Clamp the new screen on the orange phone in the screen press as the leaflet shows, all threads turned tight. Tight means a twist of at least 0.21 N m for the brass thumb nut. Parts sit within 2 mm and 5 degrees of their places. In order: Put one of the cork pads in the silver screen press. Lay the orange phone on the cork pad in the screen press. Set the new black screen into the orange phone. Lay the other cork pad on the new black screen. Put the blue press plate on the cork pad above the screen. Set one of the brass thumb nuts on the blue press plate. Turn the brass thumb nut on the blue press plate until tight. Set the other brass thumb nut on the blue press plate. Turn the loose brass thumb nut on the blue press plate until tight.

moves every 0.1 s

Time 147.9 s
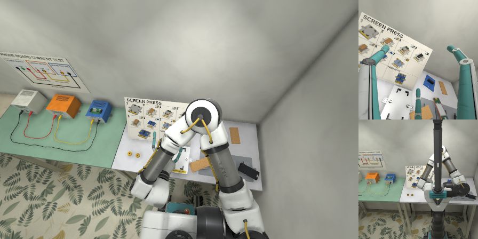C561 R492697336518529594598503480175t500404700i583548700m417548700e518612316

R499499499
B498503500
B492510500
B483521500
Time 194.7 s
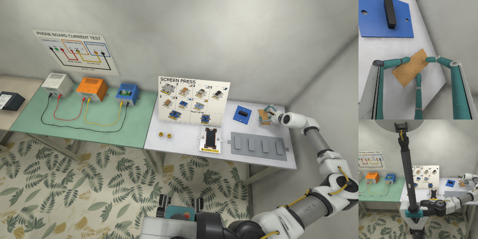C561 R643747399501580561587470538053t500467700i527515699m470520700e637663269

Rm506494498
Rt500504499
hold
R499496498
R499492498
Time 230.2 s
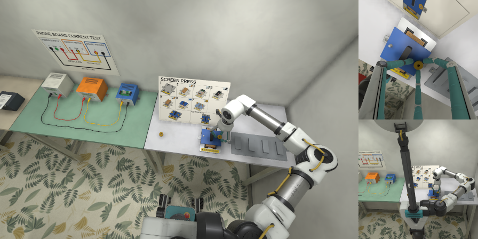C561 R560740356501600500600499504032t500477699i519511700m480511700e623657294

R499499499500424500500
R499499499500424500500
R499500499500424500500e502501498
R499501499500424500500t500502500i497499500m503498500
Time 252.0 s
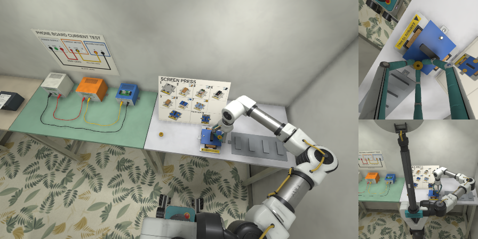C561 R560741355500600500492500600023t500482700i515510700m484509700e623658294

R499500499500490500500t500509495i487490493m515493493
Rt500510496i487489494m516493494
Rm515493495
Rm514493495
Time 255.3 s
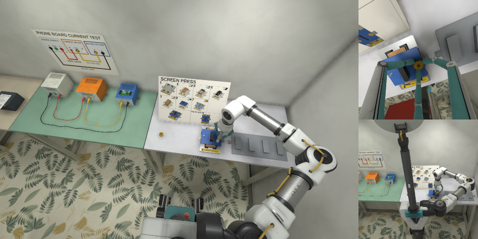C561 R560741355500600500549500413026t500481698i518509699m484510699e623658294

Rt500508501i492496501
Rt500504501m503497501
Rt500504498i493496497m507495497
Rt500516493i479488490m522487490
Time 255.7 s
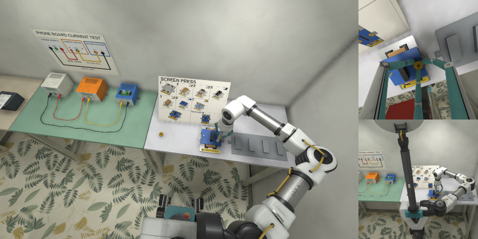C561 R560741355500600500549500413022t500482700i516508700m485509700e623658294

Rt500527487i466481481m535480481
R499499499500504500500t500527489m534481483
R499498499500512500500t500520493i474486488m527485488e501497498
R499498498500520500500t500522492i470485486m531482485
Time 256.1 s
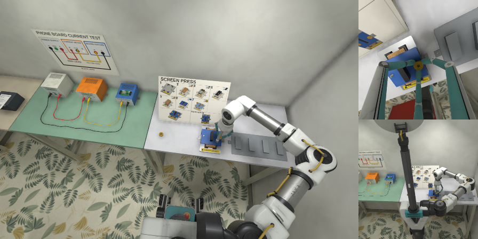C561 R560742355500600499542499409020t500484698i516506699m487510699e623659294

R499498499501524499500t500521493i471487488m528483487
R499498499501525499500t500519493i472490488m525482488
R499498499500525500500t500522492i467489486m527479486
R499498499500525500500t500525490i463489483m530475483
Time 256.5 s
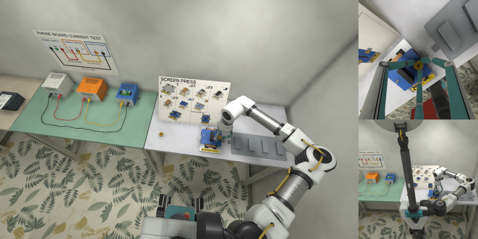C561 R560742356500600500514500401020t500484698i517503699m489512699e623659294

R499498499500525500500t500528488i458489480m532471480
R499498499500525500500t500527489i457491481
R499498498500526500500i457492481m530468480
R499498498500526500500
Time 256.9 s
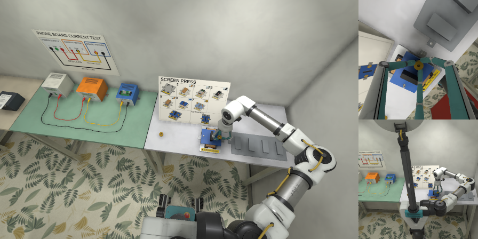C561 R560742356500600500484500401019t500485697i517502698m490513698e623659294

R499498498500526499500i456494480m529467480
R499498498500522499500
R499498498500517500500i455496481m529465480
R499498498500512500500i455497481m528464480e501497499
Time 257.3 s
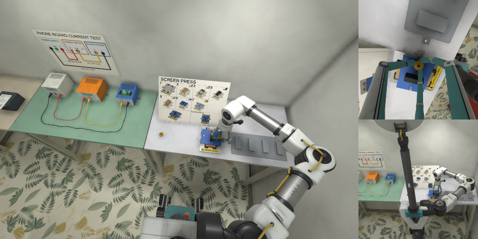C561 R560742356500600500461500408019t500485697i517502698m490513698e623659294

R499498498500510500500i455498481m527463480
R499499499500500500500i455499481m527462479
Ri455500481m526461479
Ri454501481m526460479
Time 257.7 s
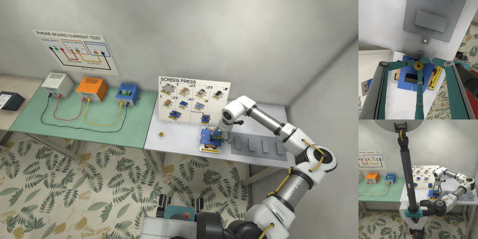C561 R560742356500600499460499408019t500485697i516503698m489513699e623658294

hold
Rt501526490i454502481m526460479
Rt501525491i456499482m528462480
R498497499t500512496i480496493m516485493
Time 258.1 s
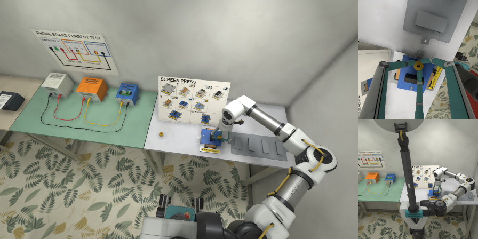C561 R560742356500600499460499408019t500485698i516503698m488512699e623658294

R497496498t500500499i500499500m501500500
R497495498t500499500i501501500m499500500
Rt500499500i501502500m498500500
Rt500499500i500503500m497501500
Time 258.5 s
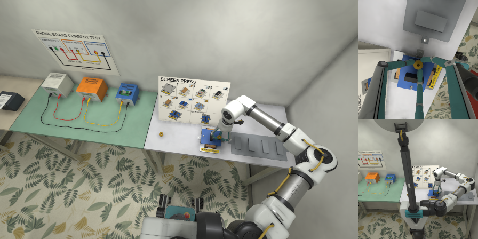C561 R560741355500600499460499408025t500481698i520504699m487513699e622658294

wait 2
Ri499501499
Rt500501499i499500499
hold
R499498499
R499495499t500502500i498500500
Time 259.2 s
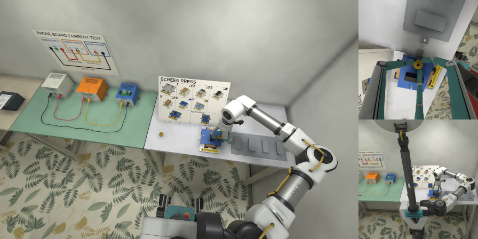C561 R560741355500600499460499409027t500481697i520505698m485514699e623658294

R499491499
R499486499i498499500
R499483499
R499481499t500499501i501502500m498499500
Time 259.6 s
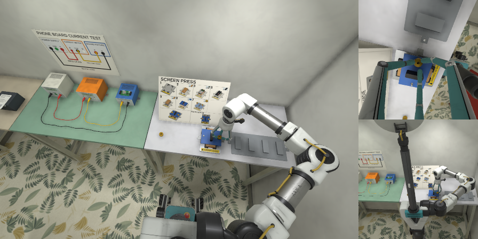C561 R560737356500600500460499409025t500483697i518505698m485514699e623656294

R497481499500498500500t500495501i503505500m495499500
R489484500500491500500t500494502i503506501
R477488501500482500500m496499500
R459491503500471500500i501502501
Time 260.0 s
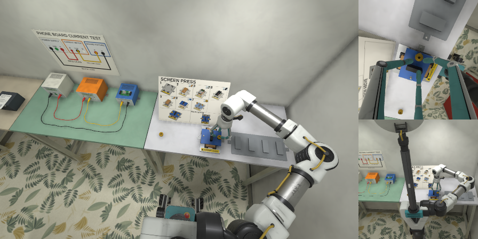C561 R555732356500600500472499404034t500477699i521511699m480513699e621655296

R445493505501462500500t500499500i501501500
R432494506501457500500
R426496506501456500500i500501500
R422497506500458500500
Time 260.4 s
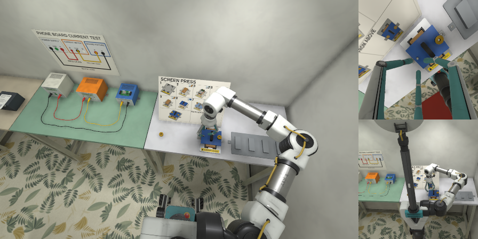C561 R533730358500600500521500402035t500476699i521512699m479513699e609654308

R422499506500459500500
R422501506500460500500
R422503506501460501500e440503531
R422506506501459501500e438503527
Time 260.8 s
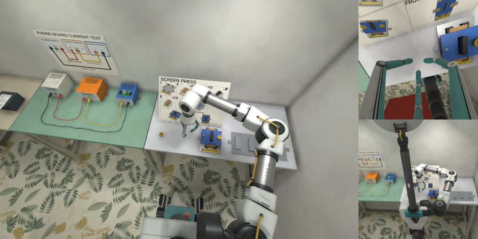C561 R507731361500600499564499423035t500476699i521512699m479513699e589655321

R423508506501459501500
R426511506501458500500
R431512506501459500500
R440513505501462501500
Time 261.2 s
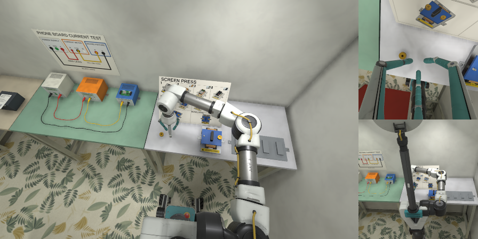C561 R482735363500600500593499463035t500476699i521512699m479513699e566657328

R451513503501466501500
R465512502501473501500
R477509501501481501500
R487505500501489500500
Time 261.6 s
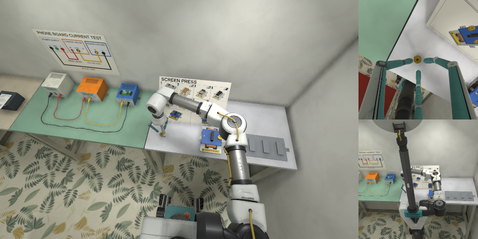C561 R471739364500600500600500493035t500476699i521512699m479513699e554660329

hold
hold
hold
hold
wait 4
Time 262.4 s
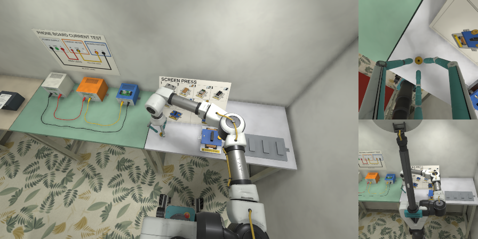C561 R470740364500600500600500496035t500476699i521512699m479513699e552660329

R500504499
R500509499
R500515500499500500500
R500518500
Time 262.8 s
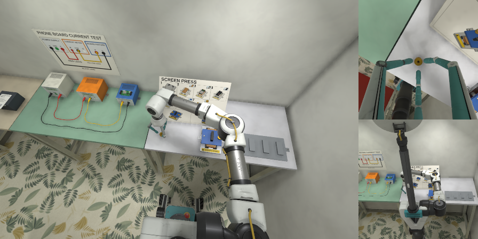C561 R471743364500600500600500495035t500476699i521512699m479513699e552662329

R499518500
R499517499
R499513499
R499509499
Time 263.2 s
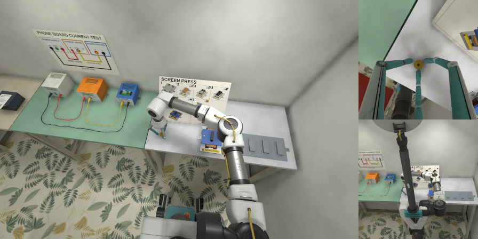C561 R471749364500600499600500496035t500476699i521512699m479513699e552665329

hold
hold
hold
Rt500505500i495497500m504497500
Rt500511500i491495500m509494500
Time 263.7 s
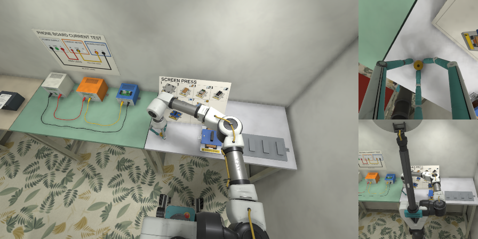C561 R470750364500600500600500495030t500479699i519511699m481511699e552666329

Rt500512500i490494500m509494500
Rt500501499i498499499m502499499
Rt500504497i492495496m507496496
Rt500509496i487492494m513492494
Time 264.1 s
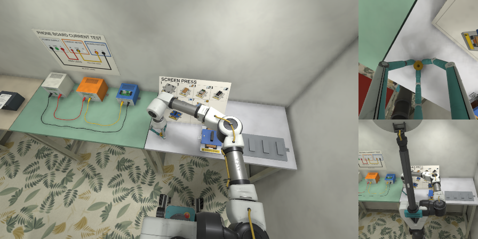C561 R470750364500600500600500495023t500482699i515509699m484509699e552666329

Rt500511496i485492494m515492494
Ri486493495m514492495
R499497499t500510497
R499493499
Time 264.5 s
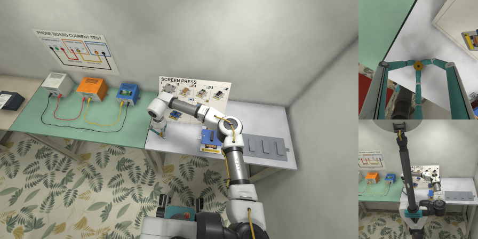C561 R471750364500600499600500495021t500484698i515509699m485509698e552666329

R499489499
R499485499
R500483499
R499483499
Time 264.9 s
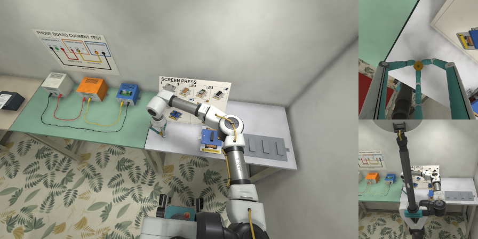C561 R471745364500600500600500495021t500484698i515509699m485509698e552664329

R499485499
R499488499
R499491499
hold
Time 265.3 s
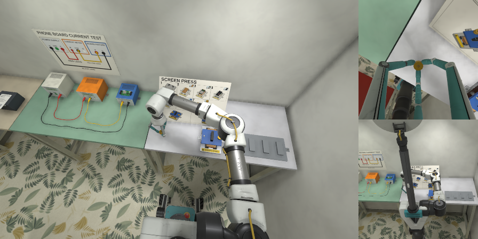C561 R471741364500600500600500495021t500484698i515509699m485509698e552662329

hold
hold
R505496498500492500500
R513492498500484500500
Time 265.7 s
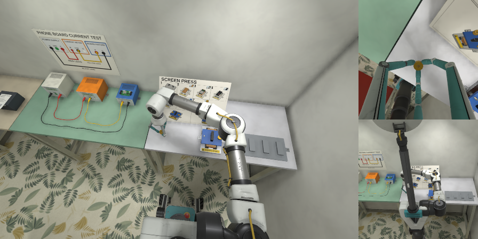C561 R472741364500600499600500500021t500484698i515509699m485509698e553661329

R527487497500471500500
R540484495500461500500
R554484494500453500500
R564486493500449500500
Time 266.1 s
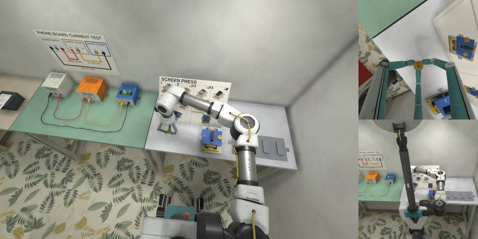C561 R486736363500600500589500545021t500484698i515509699m485509698e566659328

R569489493500448500500
R570492492500448500500
R570495492499448499500
R570498492499448499500
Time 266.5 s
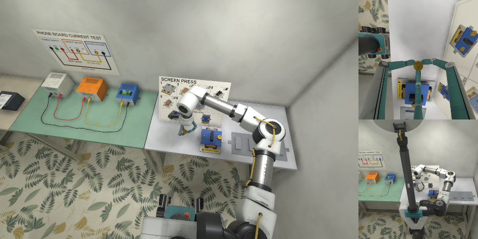C561 R510734361500600500547500588021t500484698i515509699m485509698e587657321

R567501493499448499500
R561504493500450499500
R550505494500455499500e538501475
R538505495500462499500t500509498i485494495e528500480
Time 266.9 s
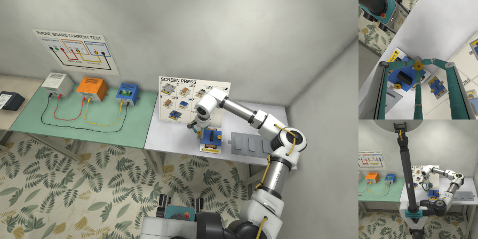C561 R530735359500600500492500600021t500484698i515509699m485509698e604658312

R526503497499471500500
R516503498499479500500
hold
R502500499500495499500
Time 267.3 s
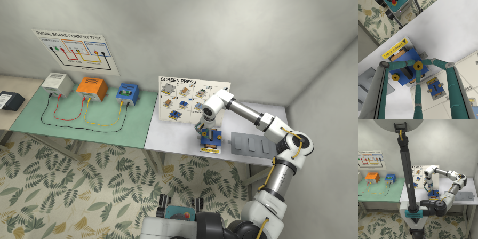C561 R536737359500600499469501595021t500484699i514509699m484509699e609658308

hold
hold
Ri487492495m515492494
hold
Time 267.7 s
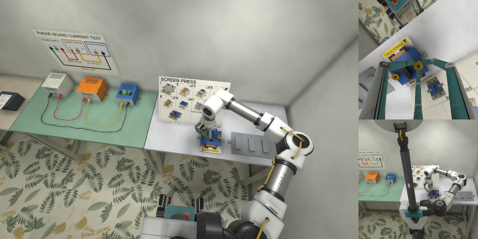C561 R536737359501600499468501595021t500484699i514509699m484509698e609658308

hold
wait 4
R499502499
R499504499
R499506499i486494495m514492495
